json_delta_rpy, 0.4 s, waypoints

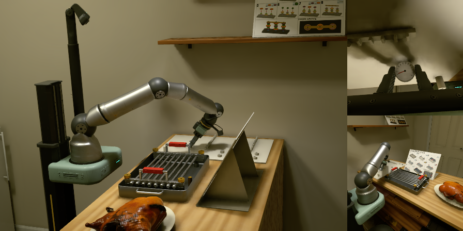R 446 370 32, -59 0 -81, -1 -100 1, 38. Base. Camera 1052 -1711 690, -31 92 -23, 95 31 -4

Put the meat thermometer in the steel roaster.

{"arm": {"position": {"x": 2.3, "y": -4.8, "z": 33.4}, "rotation": {"roll": 0.1, "pitch": -1.9, "yaw": 0.0}, "grip": 0.26}}
